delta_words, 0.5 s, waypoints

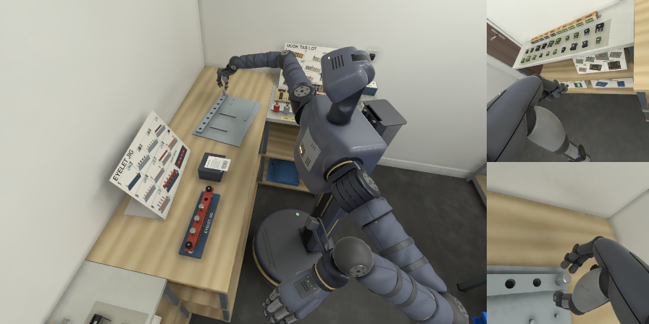R -108 872 1386, 0 100 -1, -65 1 76, 36, tips 15 21 125, 24 72 126, 6 73 125, -10 40 66, -21 40 59. L 125 673 142, 0 100 0, 91 0 42, 96, tips 15 12 123, 21 -106 124, 4 -106 125, -13 -107 122, -28 -104 102. Base. Camera 990, 2 76 65, 100 -2 0

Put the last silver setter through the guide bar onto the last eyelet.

R right 2 down 5 away 38 tipaway 1t500500500i500500500m500500500r500500500l500500500 L right 0 B500500500
